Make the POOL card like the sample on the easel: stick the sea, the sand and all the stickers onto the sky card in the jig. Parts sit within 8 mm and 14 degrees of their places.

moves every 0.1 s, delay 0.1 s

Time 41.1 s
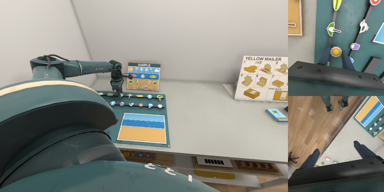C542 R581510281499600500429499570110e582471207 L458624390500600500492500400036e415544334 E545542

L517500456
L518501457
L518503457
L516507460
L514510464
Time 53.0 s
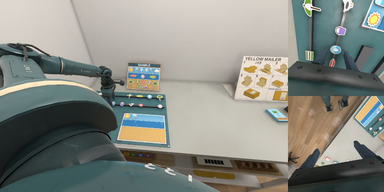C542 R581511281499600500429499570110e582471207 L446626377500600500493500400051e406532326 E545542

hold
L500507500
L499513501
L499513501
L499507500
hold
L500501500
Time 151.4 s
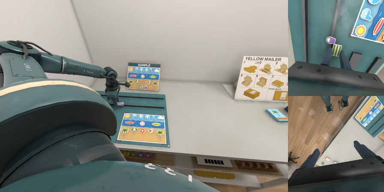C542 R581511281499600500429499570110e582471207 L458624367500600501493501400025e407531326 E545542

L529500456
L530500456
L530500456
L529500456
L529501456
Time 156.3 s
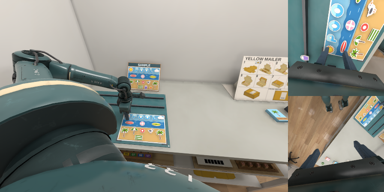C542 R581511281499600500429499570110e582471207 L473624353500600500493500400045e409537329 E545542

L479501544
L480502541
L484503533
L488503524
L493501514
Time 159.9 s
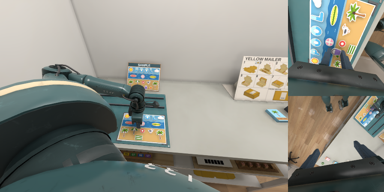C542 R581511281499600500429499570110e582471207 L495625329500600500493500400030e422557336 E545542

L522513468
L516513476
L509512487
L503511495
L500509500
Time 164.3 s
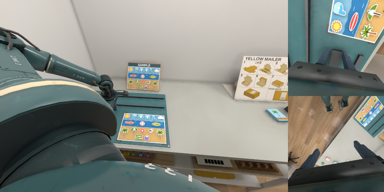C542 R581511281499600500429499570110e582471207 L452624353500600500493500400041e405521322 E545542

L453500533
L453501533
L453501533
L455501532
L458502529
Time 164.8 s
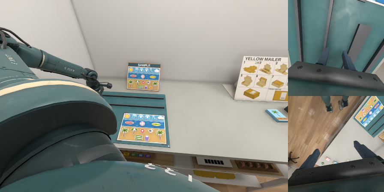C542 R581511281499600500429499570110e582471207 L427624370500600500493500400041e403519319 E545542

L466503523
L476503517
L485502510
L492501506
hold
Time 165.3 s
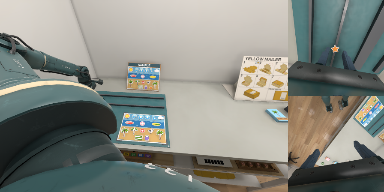C542 R581511281499600500429499570110e582471207 L413625380500600500493500400041e404524321 E545542

L499500501
hold
hold
hold
L501508501
L501514502
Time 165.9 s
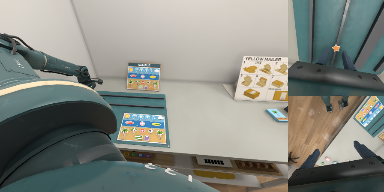C542 R581511281499600500429499570110e582471207 L412626380500600500493500400041e404525322 E545542

L501513501
L501507500
L500503500
hold
hold
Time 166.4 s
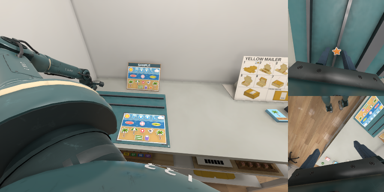C542 R581511281499600500429499570110e582471207 L413630380500600500493500400041e404527323 E545542

L500500500500500500483
hold
hold
hold
L500499500
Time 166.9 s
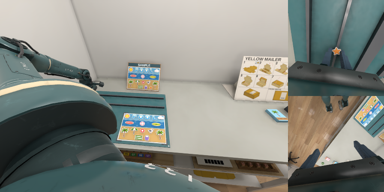C542 R581511281499600500429499570110e582471207 L413630380500600500493500400026e405527323 E545542

L500493500
L502486499500500500497
L513485492
L527488483
L538494475
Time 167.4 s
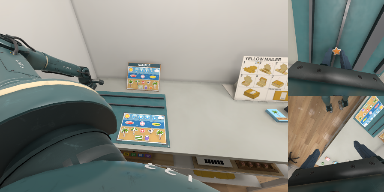C542 R581511281499600500429499570110e582471207 L416625378500600500493500400026e404522321 E545542

L544497472e499492496
L547500470e499498498
L547500470e501499501
L547500469e503502504
L547500469
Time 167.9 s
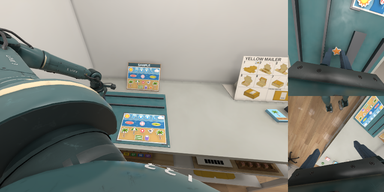C542 R581511281499600500429499570110e582471207 L440624363500600501493501400026e404520320 E545542

L547500470
L547500470
L547500470
L547500470
L547500470
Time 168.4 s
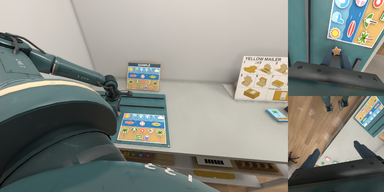C542 R581511281499600500429499570110e582471207 L465624348500600501493501400026e407530326 E545542

L547500470
L547500470
L547500470
L547501470
L546502470
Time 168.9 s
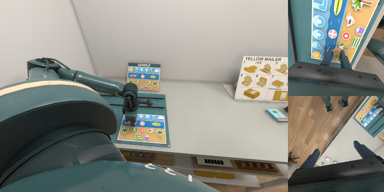C542 R581511281499600500429499570110e582471207 L490624332500600500493500400026e419554334 E545542

L543506473e542544510
L539511475
L532513480
L524513484
L513512492
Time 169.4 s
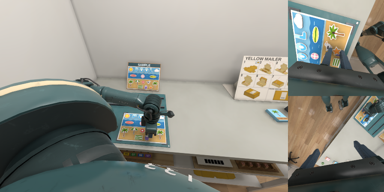C542 R581510281499600500429499570110e582471207 L510629319500600500493500400026e438573337 E545542

L504512497
L500509500
L500505500
L500502500
hold
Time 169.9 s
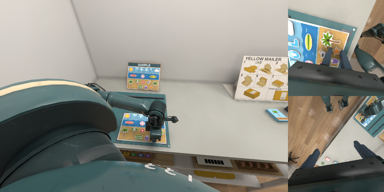C542 R581510281499600500429499570110e582471207 L512633318500600500493500400026e439575336 E545542

hold
L500500500500500500504
hold
L500499500
L500494500
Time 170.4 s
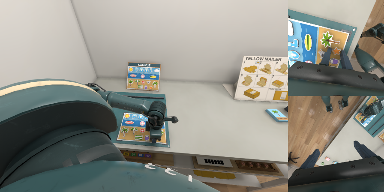C542 R581510281499600500429499570110e582471207 L512633318500600500493500400030e439575336 E545542

L499489501500500500483
L499491500
hold
L501500500
L501501500
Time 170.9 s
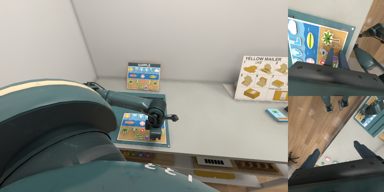C542 R581510281499600500429499570110e582471207 L512630318500600500493500400013e439574337 E545542

L500505500
L500508500
L500508500
L500506500
hold
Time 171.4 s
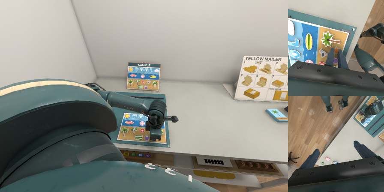C542 R581510281499600500429499570110e582471207 L512632318500600500493500400013e439575336 E545542

hold
hold
L500497500
L499488500500500500540
L498475501500500500540
L495467502500500500540
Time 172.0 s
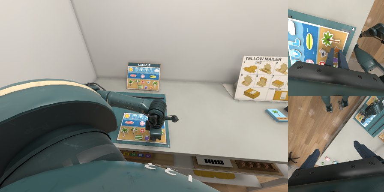C542 R581510281499600500429499570110e582471207 L512629318500600500493500400023e439573337 E545542

L487462504500500500540
L477463507500500500540
L465474510500500500540
L457488513500500501540
L452497514499500501540
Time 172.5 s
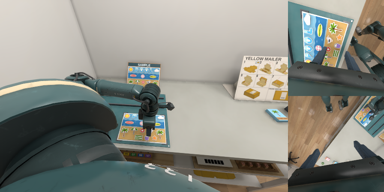C542 R581510281499600500429499570110e582471207 L502613321500600500493501400063e429562338 E545542

L452500514499500500538
L452500514
L452500515
L452500515
L453500515
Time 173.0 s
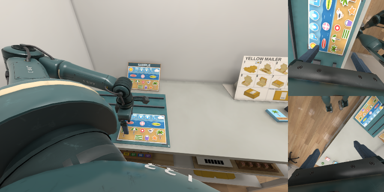C542 R581510281499600500429499570110e582471207 L475612329500600500493500400110e405524323 E545542

L457500513e489459472
L464500511
L474500508
L482500506
L491500503
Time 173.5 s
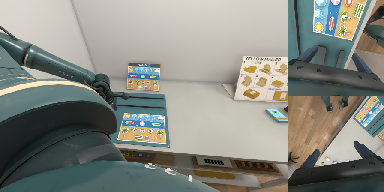C542 R581511281499600500429499570110e582471207 L457613334500600500493500400110e402511314 E545542

hold
hold
hold
hold
hold
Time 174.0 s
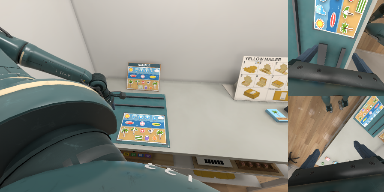C542 R581511281499600500429499570110e582471207 L454613335500600500493500400110e402509312 E545542

hold
hold
hold
hold
hold
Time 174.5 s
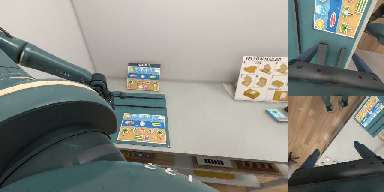C542 R581511281499600500429499570110e582471207 L455613335500600500493500400110e402509312 E545542

done
